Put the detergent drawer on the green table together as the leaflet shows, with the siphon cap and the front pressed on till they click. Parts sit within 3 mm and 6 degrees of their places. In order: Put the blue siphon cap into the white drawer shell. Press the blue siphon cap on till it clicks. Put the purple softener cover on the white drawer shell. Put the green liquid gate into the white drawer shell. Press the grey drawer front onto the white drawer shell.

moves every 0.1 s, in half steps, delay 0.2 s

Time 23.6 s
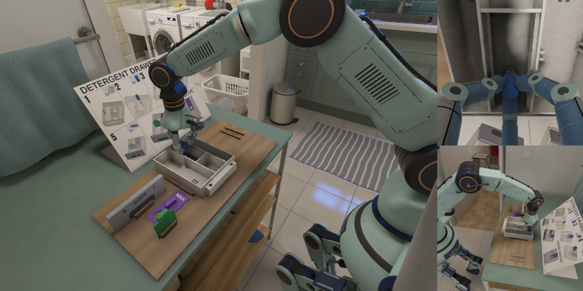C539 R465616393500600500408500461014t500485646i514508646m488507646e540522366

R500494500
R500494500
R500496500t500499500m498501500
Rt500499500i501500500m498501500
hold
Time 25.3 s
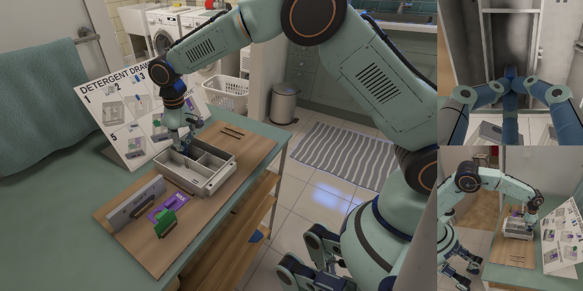C539 R465615393500600500408500461001t500493647i508505647m492505647e541521366

R500504500t500506497i495497497m506496496
R500508500t500506497i494497496m506496496
R500510500
R500512500t500508496i492495495m509494495
R501512498t500512494i486491492m514491491
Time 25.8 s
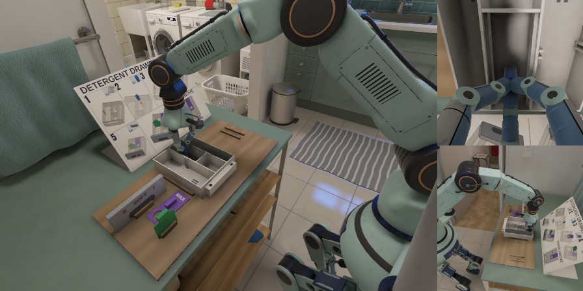C539 R465616393500600500408500461000t500494647i507504647m494504647e541521366

R501514498t500515491i482489488m518489487
hold
Rm518489488
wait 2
R501500498t500512493i486491490m515491490
R501488498t500500497i497498495m503497495
R499472497t500487499i510505499m490505499
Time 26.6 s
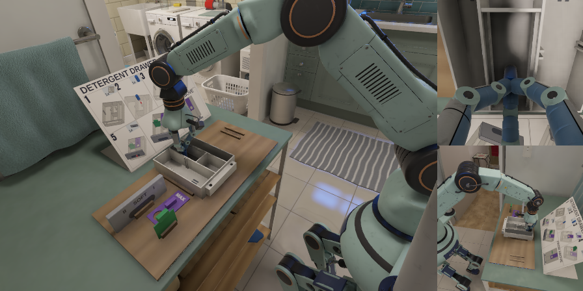C539 R465616393500600500408500461000t500495647i506504647m494504647e541521366

R499462491500504500500t500483500i514508500m486508500
R496462462500522500500
R492470432500542500500
R490480415500556500500
R490490410500562500500t500499500
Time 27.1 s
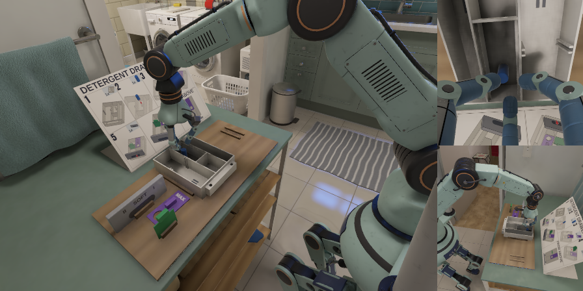C539 R464608385500600500403500477028t500478646i519511646m481511646e543517361

R489498408498564499500m499500500
R489500408498566499500
R490504410500568500500
R490514410500566500500
R491532419500556500500
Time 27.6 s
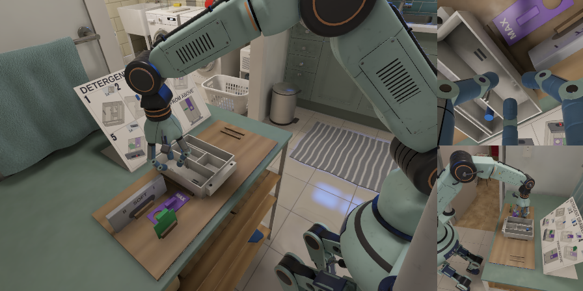C539 R462607361500600501407500537031t500477646i520512646m480512647e542515352

R493548435500542500500
R497550464497522501500
R500542489
R500524500
R500510500500500500500
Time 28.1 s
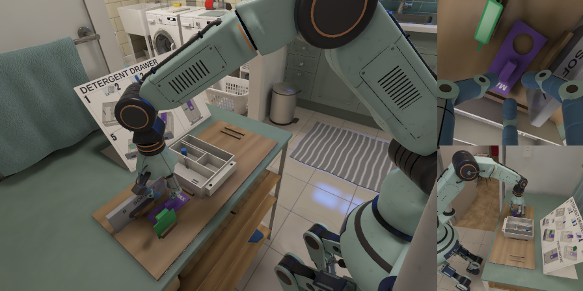C539 R460618347500600500423500564031t500477646i520512646m480512647e538518347

hold
hold
R502516501
R502532501500502500500
R499532502
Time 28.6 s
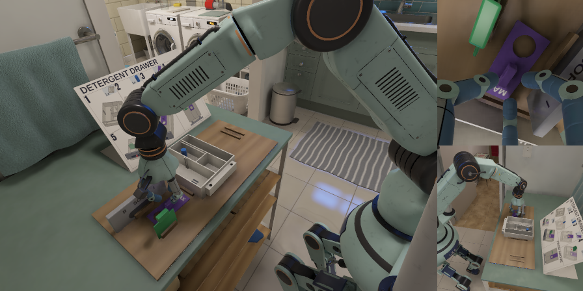C539 R460620347500600500424500564031t500477646i520512646m480512647e537518347

R499524502
R500512500
hold
hold
R500500500
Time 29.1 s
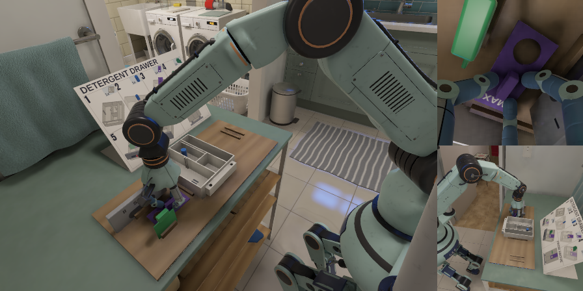C539 R460625347500600500424500565031t500477646i520512646m480512647e535520347

Rt500506500i496497500m505497500
Rt500501499i499499499m502499499
Rt500505498i494496497m507496497
Rt500504500i496498500m504498500
Rt500502501i498499501m502499501
Ri499500502m501499502
Rt500497501i497498501m503498501
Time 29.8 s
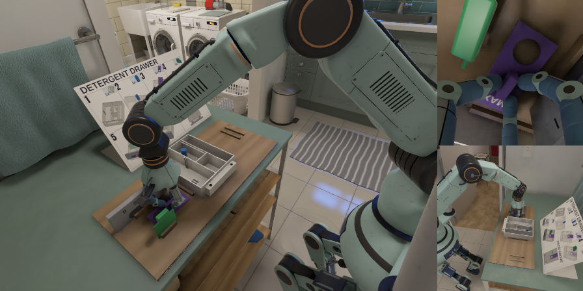C539 R460625347500600500424500565019t500482646i515509645m485509646e535520347

Rt500497500m503498500
Rt500504499i496498498m504497498
Rt500510497i493496495m508495495
Rt500501500i499499500m501500500
Rt500501499i498497500m503497499
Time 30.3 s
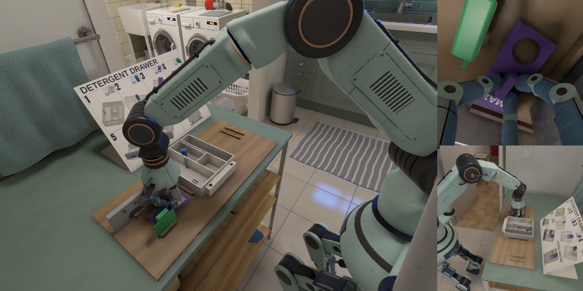C539 R460625347500600500424500565013t500482646i511507645m489507646e535520347

Rt500505497i494494497m507494496
Rt500510495i490493494m510492493
Rm508493495
Rt500509496i492494495m508494495
Ri493494496
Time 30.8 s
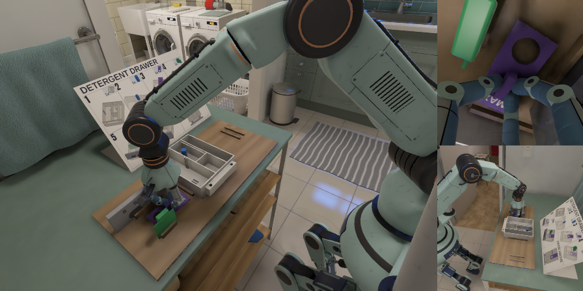C539 R460625347500600500424500565007t500482646i507506644m493505644e535520347

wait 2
R500490500
R500476500
R500456500
R501442503500496500500
R500432515500478500500
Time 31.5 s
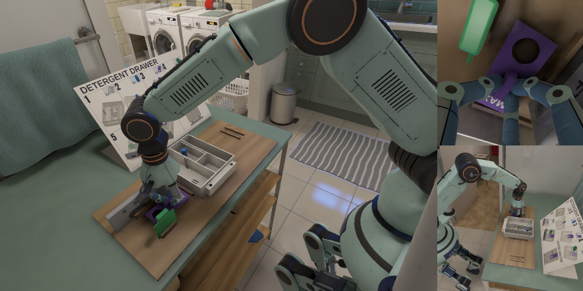C539 R460620347500600500424500565007t500482646i507505644m494506644e537518347

R504432529501458498500
R507448543501446498500
R507468552501440498500
R506482556501436496500
R507490559501436496500
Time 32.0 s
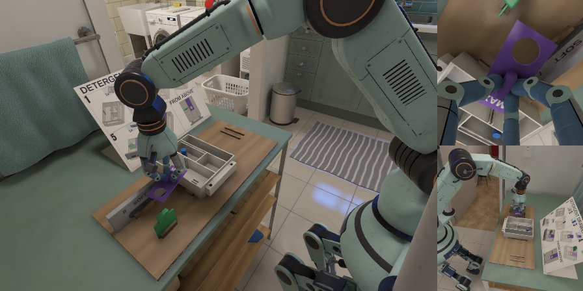C539 R462605356501600501405500531007t500482646i507505644m494505644e543514350

R509494559501436496500
R509496559501438498500
R509500559501436498500
R509502559501436496500
R509504559501436496500
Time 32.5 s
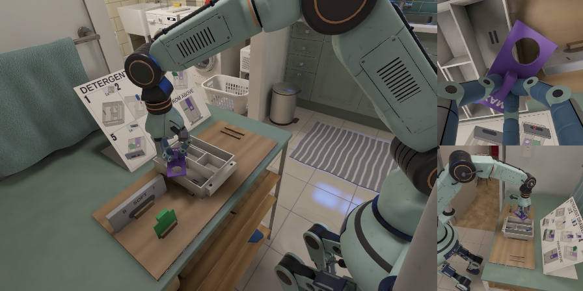C539 R464604372502600502404503471007t500482646i507505644m494505644e543514356

R507508559501438496500
R509514559501440496500
R508522557501448496500
R506530539501468498500
R503532519500486500500
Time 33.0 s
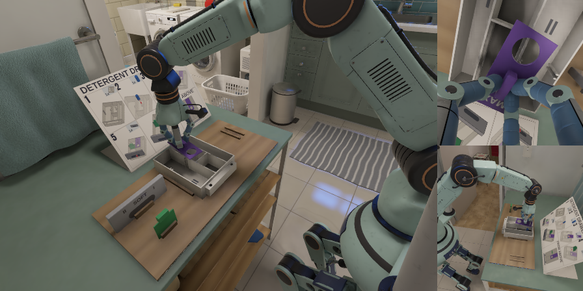C539 R466607388504600505434506425007t500482646i507505644m494505644e543517362

R502520505
R500508500
hold
hold
R497502501508500497500
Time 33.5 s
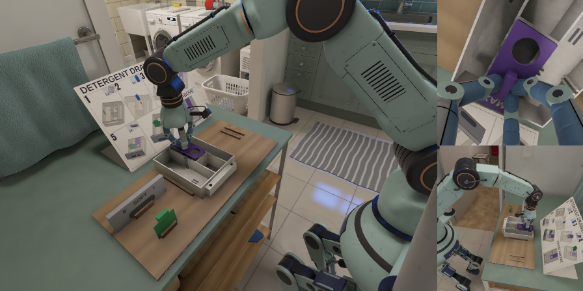C539 R467611391503600505439506421007t500482646i507505644m494505644e542519363

R497506501514500492500
R496510499510500495500
R499508497
R502504494
R502502490
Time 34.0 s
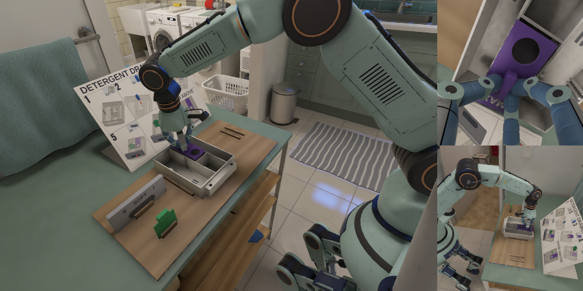C539 R466613391506599511439513421007t500482646i507505644m494505644e540520361

R500502494496500500500
R500504500493500502500
R500508504490500503500
R500508504488500504500
R500506504
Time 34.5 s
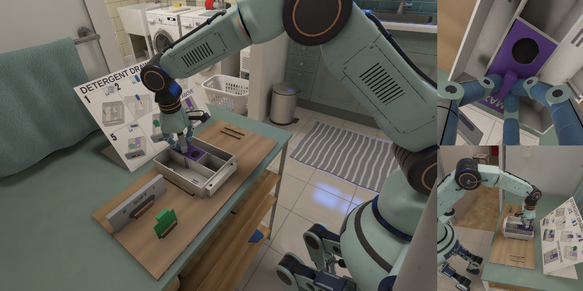C539 R466614390505600507439509421007t500482646i507505644m494505644e540520362

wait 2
R500500500
Rt500506498i498497498m502497498
R500500500t500500499i507502501m493502501
R500496500t500496500i512506502m487506502
R501482498t500495501i513506503m486506503
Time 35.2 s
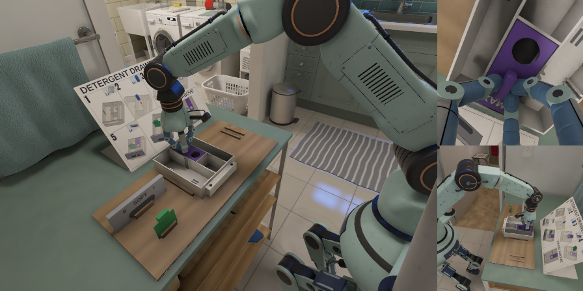C539 R466615390504600504439505421009t500482646i508506644m493506644e540520363

R499466491i511505502m489505502
R498460461498500499500i505502501m495502501
R496464428i501500500m499500500
R496476406499500502500
R494488395
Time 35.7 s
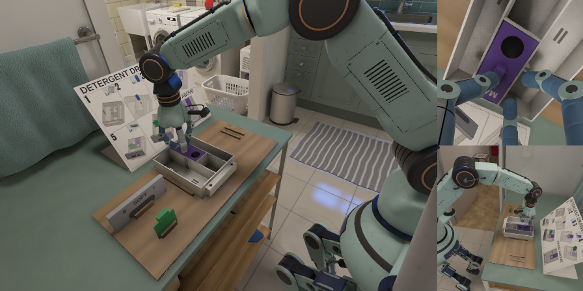C539 R466607382504600503439505421031t500477647i521512647m479512647e543516359

R495496393497500501500
R495500393497500503500
R495500393497500503500
R495500393497500503500
R493504396
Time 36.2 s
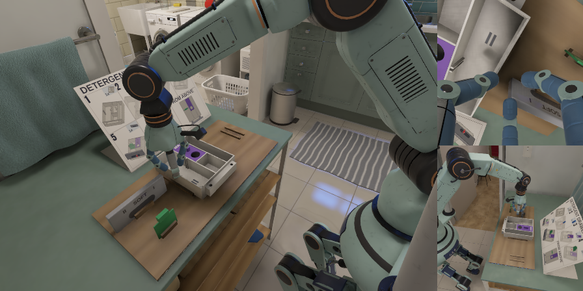C539 R465605352502600502439502421031t500477647i520512647m480512646e544512349

R496506406497500501500
R496510428
R499510454497500501500
R498506478
hold
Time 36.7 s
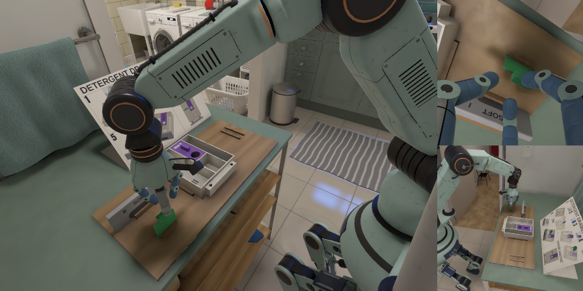C539 R463607330500600501439501421031t500477647i520512647m480512646e543512341

R500502500
hold
hold
hold
R497502503
R496508505
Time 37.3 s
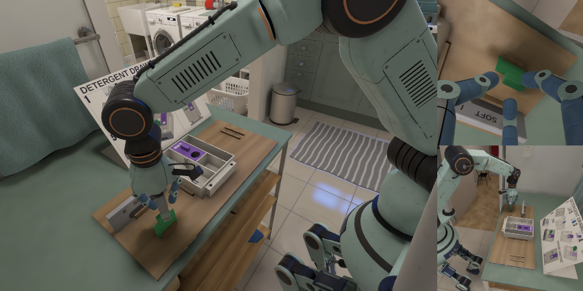C539 R463607329500600500439500421031t500477647i520512647m480512646e543512341

R497516503
R499522502
R500524500
R500520500
hold
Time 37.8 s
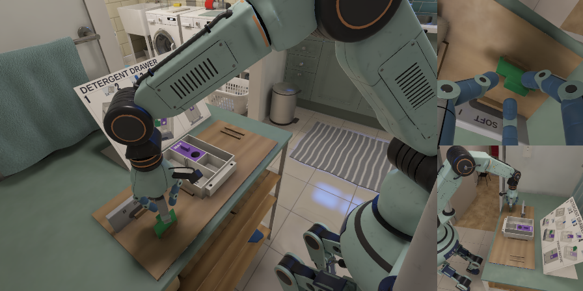C539 R463612330500600500439500421031t500477647i520512647m480512646e541514341

hold
hold
Rt500512500i490494500m510494500
hold
Rt500503499i497498499m503499499
Rt500507497i491495496m508496496
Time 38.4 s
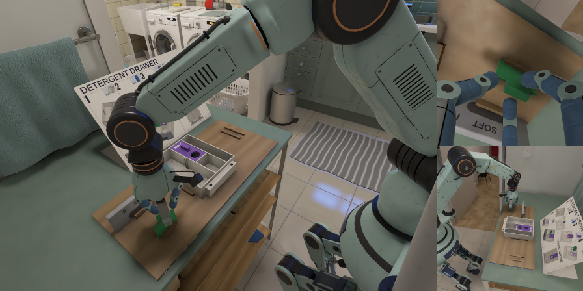C539 R463613330500600500439500421021t500482647i516509647m484509647e540514341

Rt500510495i487493493m512493494
Rt500513495i485492492m514492493
Rm514492493
Rt500509495
R500494500t500506497i486494493m514495493
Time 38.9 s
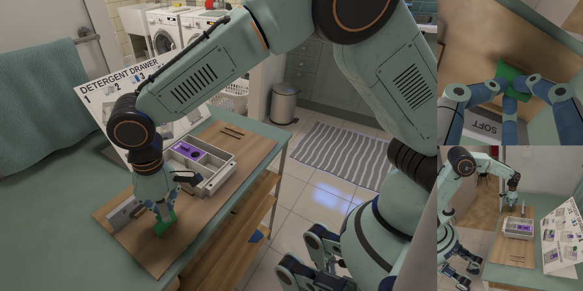C539 R463613330500600500439500421008t500490645i511506646m488506646e540514341

R500484500m515496492
R499466502i485496493
R500444506m515497492
R501430526t500505497i485496492
R503430557502500501500
